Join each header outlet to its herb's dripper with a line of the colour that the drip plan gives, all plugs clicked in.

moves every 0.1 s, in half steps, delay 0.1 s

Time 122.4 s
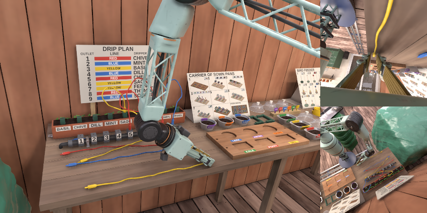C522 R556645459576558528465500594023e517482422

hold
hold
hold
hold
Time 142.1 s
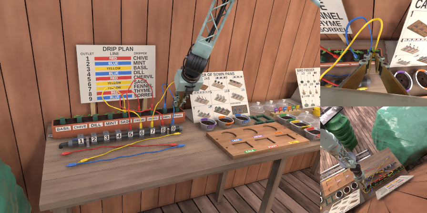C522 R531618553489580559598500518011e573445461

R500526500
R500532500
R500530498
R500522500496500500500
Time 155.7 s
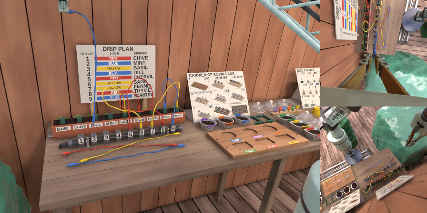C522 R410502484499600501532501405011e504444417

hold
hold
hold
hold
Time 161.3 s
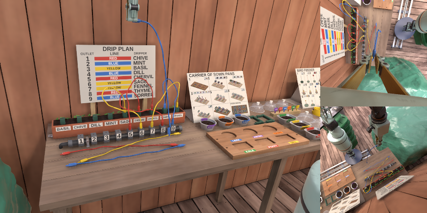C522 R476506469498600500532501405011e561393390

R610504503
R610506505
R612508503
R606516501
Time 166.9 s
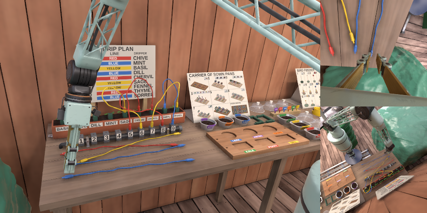C522 R422637430486595471542479412023e492461417

R518494509472502535500
R520496509476506537500
R522496509480508537500
R522498509484510537500
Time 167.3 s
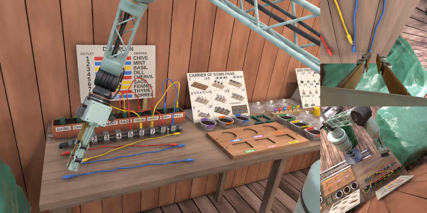C522 R426636431466583455546474415023e500464431

R520500509488512537500
R522498509496514538500
R521498511502516538500
R523500511510518535500
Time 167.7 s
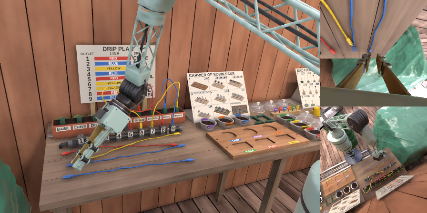C522 R430636433443568454546480413023e508467443

R523502511515518529500
R531502514515514519500
R537502516511510511500
R525502511
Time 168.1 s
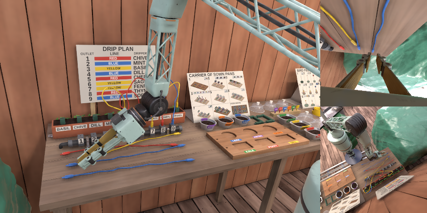C522 R436635435425559468537497407023e512469448

hold
hold
hold
R480502491500500500500
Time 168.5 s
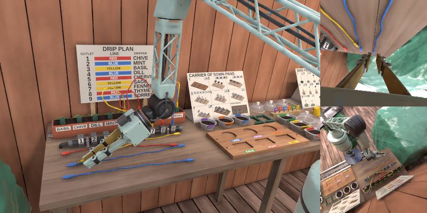C522 R439636437424558471535500407023e514470450

R459508484
R443514477
R441518477
R453526480
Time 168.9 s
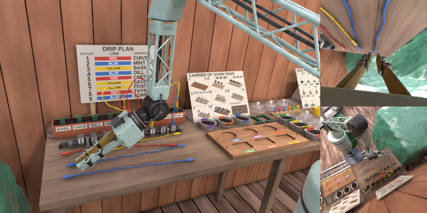C522 R432637434424558471536500407023e508472446

R467534486
R484534493
R492526498
R498516500
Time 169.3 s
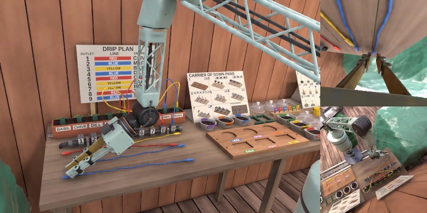C522 R424643431424558470536500407023e502478443

R500506500
hold
hold
hold
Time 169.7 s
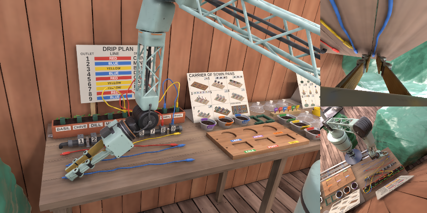C522 R424645431424558471536500407023e501480444

R500500500500500500476
hold
hold
hold
hold
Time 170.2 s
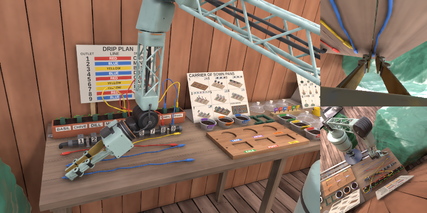C522 R424646431424558471536500407012e501480443

hold
hold
hold
R502474510
R501450520500496500500
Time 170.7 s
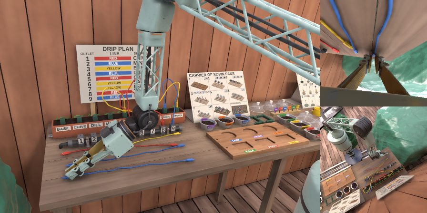C522 R424645431424558471535500407011e501480443

R503444526500482496500
R503458528500470492500
R505472528503462486500
R505478528509462484500
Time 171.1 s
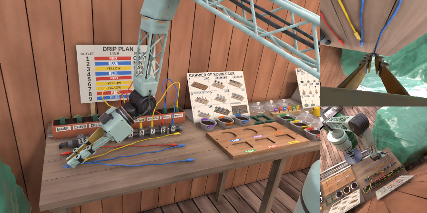C522 R424635436430560461548499412011e507471444

R503484526515466483500
R503486524519468481500
R503488522521470481500
R501490520523472479500
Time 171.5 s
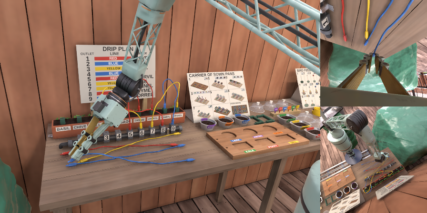C522 R425631441449572453568501427011e508467443

R501490522525474479500
R503488522527476479500
R503490522529476477500
R501492522531478477500
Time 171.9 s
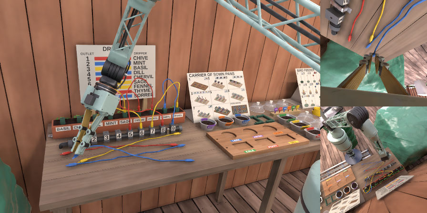C522 R426629446467585458581502441011e506462437

R501492522533478480500
R501492522533480480500
R501492522535480480500
R501494522535480482500
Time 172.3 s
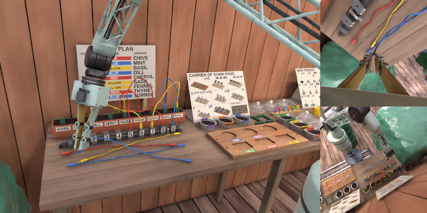C522 R426627451485595473589501454011e501458428

R503492522535480482500
R503492524537480484500
R501492524537480484500
R501492522539480486500
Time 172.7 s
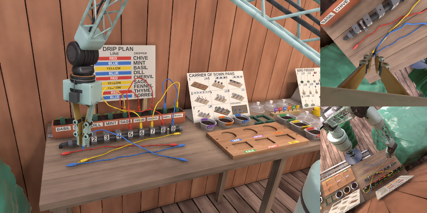C522 R427625456497600494595501468011e497455418

R503492524539480486500
R503490524539478488500
R501490526537478490500
R501488528536476492500
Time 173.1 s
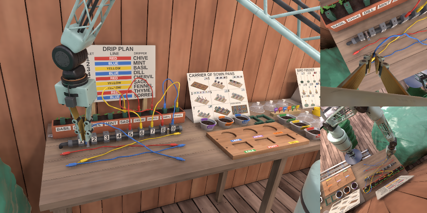C522 R427623462504598519599499483011e493452409

R503490528536474494500
R501490528534474496500
R501490528530474497500
R503490528526474499500
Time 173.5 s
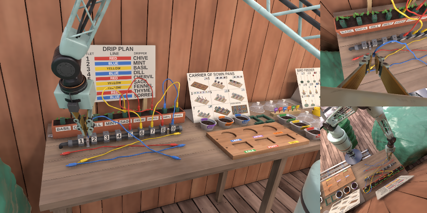C522 R428621468501591541600498501011e491450402

R503492528522474501500
R503494530518474503500
R503496530516474505500
R504502534512476505500
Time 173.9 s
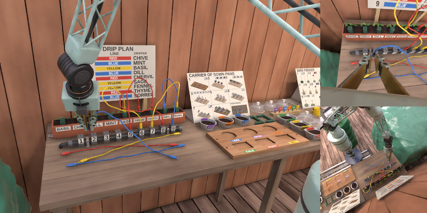C522 R428619475491585553598498519011e492448401

R506510538508478506500
R508520542506480506500
R510534533
R509540518
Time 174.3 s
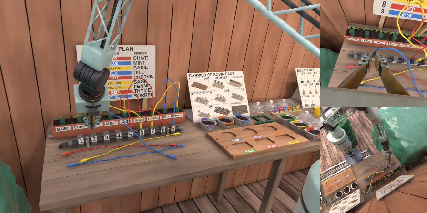C522 R429622483480581555594500534011e494449407

R506530508500498500500
hold
hold
R500500500
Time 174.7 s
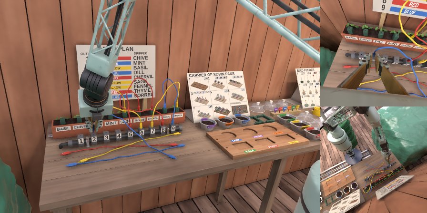C522 R430626485479581555594501535011e494453411

hold
hold
hold
hold
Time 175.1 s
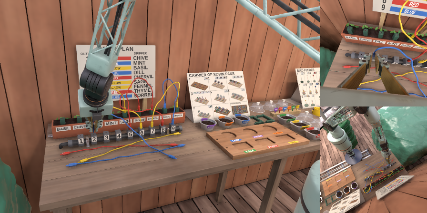C522 R430626485479581555594500535011e494452411

hold
R502508498504500500500
R502514498508500500500
R498516502508500502500
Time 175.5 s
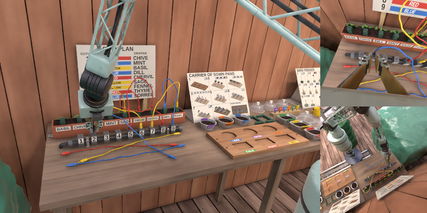C522 R431627484479580556594500535011e493453411

R496512506
R498508508
R498506506
R498504504
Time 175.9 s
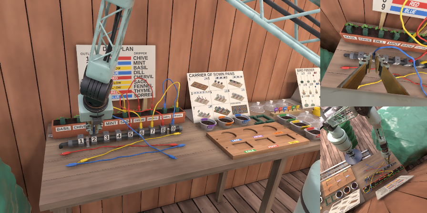C522 R430630486478579558594500535011e491456411

R498506504
R500510502
R500516500
R500524498
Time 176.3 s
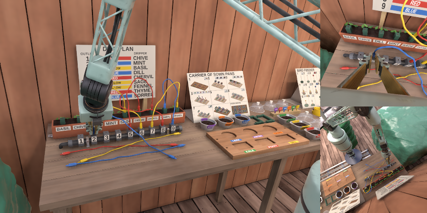C522 R430631486478579558594500535011e491457412

R500530498
R500530498
R500522500
R502508498496500498500
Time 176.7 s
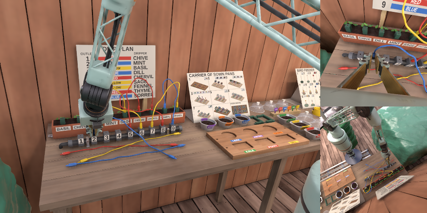C522 R430633486478577560594500535011e489460412

R502498500
hold
R500498498
R500498498
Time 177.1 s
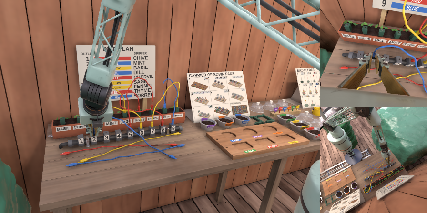C522 R430633486478579558594500535011e490459412

hold
R500498498500500500513
hold
hold
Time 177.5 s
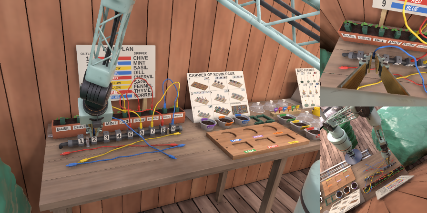C522 R430633486479579558594500535011e490459412

hold
hold
hold
R502496498
R507478488
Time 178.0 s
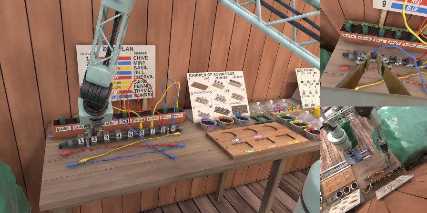C522 R430633486478578558594500535024e490459412

R513458475
R526438469504498492500
R537434474511496483500
R539442484517494475500
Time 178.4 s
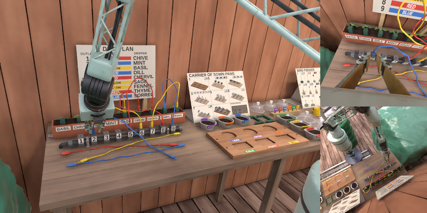C522 R433625482479578559593498536024e493451408

R538456492520494469500
R536466498520496463500
R540468500518498461500
R542470500516500461500
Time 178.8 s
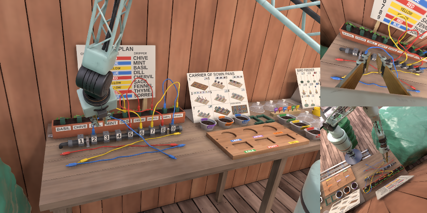C522 R441614479490573567588476540024e493445400

R544474502512502461500
R546480502508506458500
R546486502506506458500
R548494500502508458500
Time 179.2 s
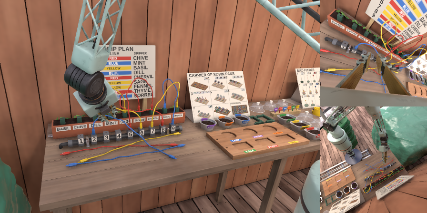C522 R450609480508568573578450538024e491445396

R548500502500508458500
R548504500496510460500
R546508500492510462500
R544512500488512463500
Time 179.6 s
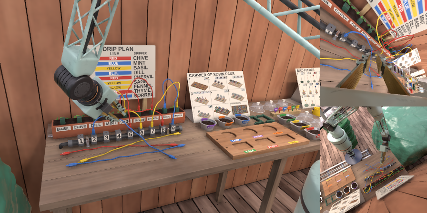C522 R459608480529564571563431536024e487451396

R544516502484514463500
R544516502480514465500
R542518502477514469500
R538518500475514473500
